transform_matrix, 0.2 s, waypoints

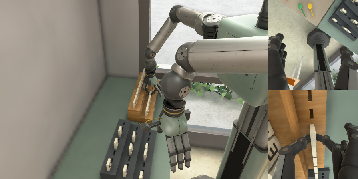R 239 -593 875, -2 0 -100, -88 48 1, 6, tips 0 -13 144, 23 77 145, 0 11 146, -23 78 145. L 478 164 1250, 0 0 -100, 0 -100 0, 126, tips 0 76 145, 23 -74 147, 0 -74 147, -23 -74 147. Base. Camera 712 567 1796, -24 -78 -58, -95 31 -2
right matrix: -0.484 -0.875 -0.019 0.239 -0.875 0.484 -0.005 -0.593 0.014 0.015 -1.000 0.875; gripper: 0.006; thumb: 0.000 -0.013 0.144; index: 0.023 0.077 0.145; middle: 0.000 0.011 0.146; ring: -0.023 0.078 0.145
left matrix: 1.000 0.000 -0.002 0.478 0.000 -1.000 0.001 0.164 -0.002 -0.001 -1.000 1.250; gripper: 0.126; thumb: 0.000 0.076 0.145; index: 0.023 -0.074 0.147; middle: 0.000 -0.074 0.147; ring: -0.023 -0.074 0.147
base: 0.000 0.000 0.000

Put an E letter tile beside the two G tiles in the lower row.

right matrix: -0.484 -0.875 -0.018 0.238 -0.875 0.484 -0.004 -0.593 0.013 0.014 -1.000 0.869; gripper: 0.000; thumb: 0.000 0.000 0.138; middle: 0.000 -0.011 0.136
left matrix: 1.000 -0.001 -0.001 0.478 -0.001 -1.000 0.000 0.164 -0.001 0.000 -1.000 1.250
